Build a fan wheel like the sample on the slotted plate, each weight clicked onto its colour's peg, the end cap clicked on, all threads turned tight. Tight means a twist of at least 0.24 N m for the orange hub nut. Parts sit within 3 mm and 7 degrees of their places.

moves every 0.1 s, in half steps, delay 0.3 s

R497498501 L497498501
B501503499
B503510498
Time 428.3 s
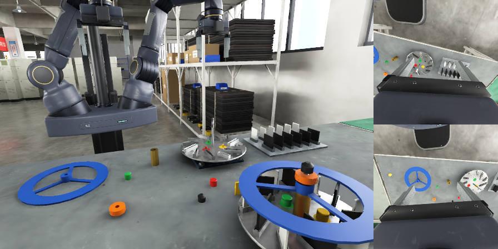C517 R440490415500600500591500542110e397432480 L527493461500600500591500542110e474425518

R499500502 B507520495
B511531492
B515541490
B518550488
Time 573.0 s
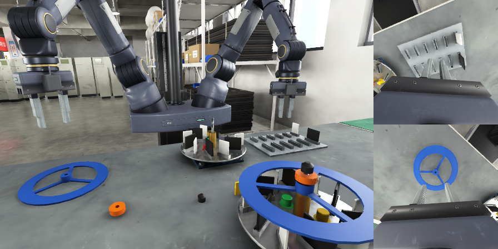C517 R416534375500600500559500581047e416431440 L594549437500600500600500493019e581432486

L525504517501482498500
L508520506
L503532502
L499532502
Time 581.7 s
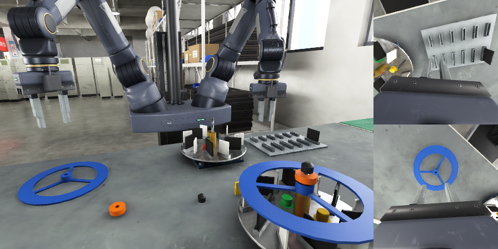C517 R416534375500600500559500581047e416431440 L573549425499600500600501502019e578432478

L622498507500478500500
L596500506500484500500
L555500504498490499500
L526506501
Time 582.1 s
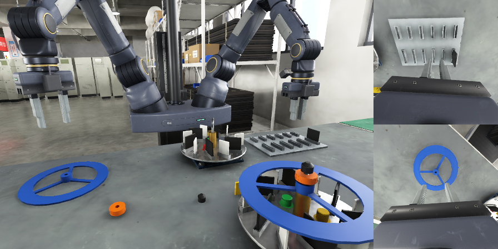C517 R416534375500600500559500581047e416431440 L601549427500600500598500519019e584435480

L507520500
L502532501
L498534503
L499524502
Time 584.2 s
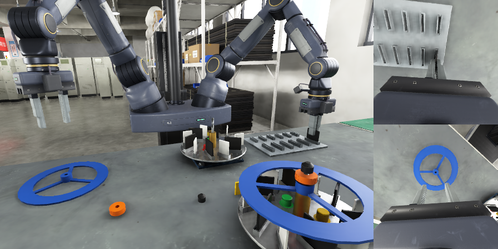C517 R416534375500600500559500581047e416431440 L615564427500600500596500527003e594445473

L499482502
L499462502
L499440502
L487438498500504500500
L465458495500514500500
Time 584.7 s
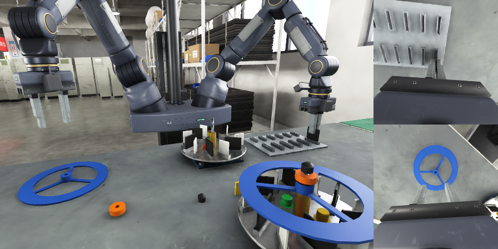C517 R416534375500600500559500581047e416431440 L615561427500600500596500527003e592443474

L432482489500526500500
L399494484500538500500
L373498480500548500500
L359498478500554500500
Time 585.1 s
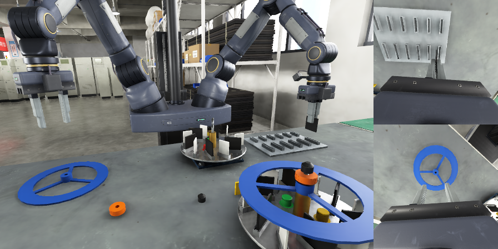C517 R416534375500600500559500581047e416431440 L610552426500600500598500521003e589439478

L362500478500552500500
L361500476502552501500
L361500476502554501500
L362498478499554502500
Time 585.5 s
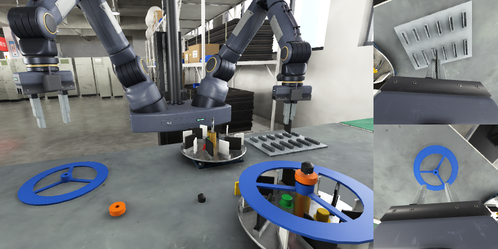C517 R416534375500600500559500581047e416431440 L585551421501600500599499487003e583436476

L367498481499550502500
L382498481499544502500e471512451
L405500486500536500500e476514457
L444500490500522500500
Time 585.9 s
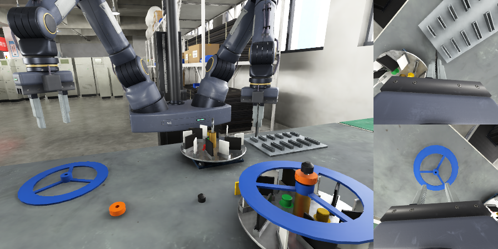C517 R416534374500600500559500581047e416431440 L556551416500600500587500451003e577435467

L473500496499510502500
L493498500499504502500
L501502503
L502508504
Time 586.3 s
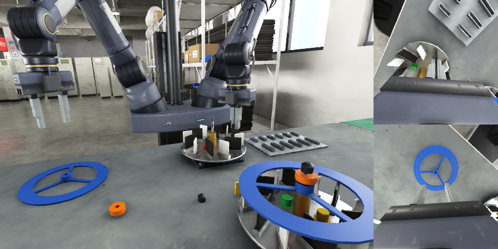C517 R416534375500600500559500581047e416431440 L539552413500600500574500433003e571438459

L501512503
hold
hold
hold
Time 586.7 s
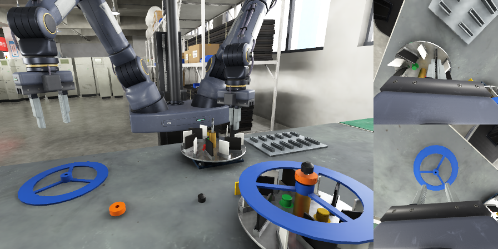C517 R416534375500600500559500581047e416431440 L539553413500600500574500433003e571438458

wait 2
L499502502
L499504502
L499508502
L499510502
L499510502
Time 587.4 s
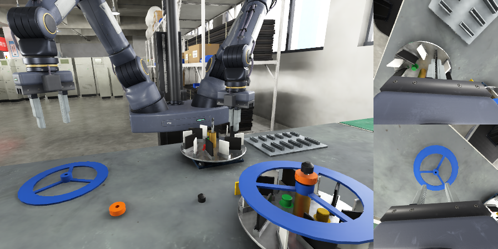C517 R416534375500600500559500581047e416431440 L539554413500600500574500433003e571438457

L501510503
L501512503
L501510503
hold
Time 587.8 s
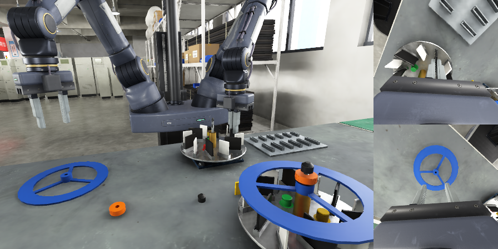C517 R416534375500600500559500581047e416431440 L539556413500600500574500433003e571439456

hold
L502500501500500500516
hold
L502498501
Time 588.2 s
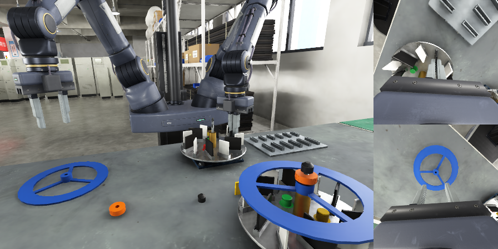C517 R416534375500600500559500581047e416431440 L539557413500600500574500433003e570440454

hold
hold
hold
hold
hold
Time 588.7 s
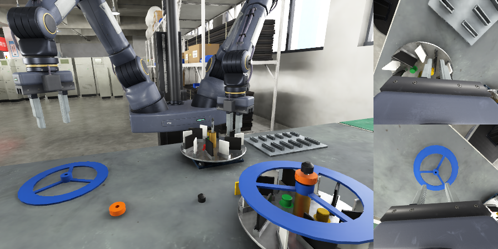C517 R416534375500600500559500581047e416431440 L539557413500600500574500433019e571440454

L501498503
R501504503500504500500 L501490503
R501514503500508500500 L501478503
R501540503500516500500 L501452503
R501566503500524500500 L501426503500500500540
R501586503498522499500 L513410509500498500540
R501592503498514499500 L534410518500494500540
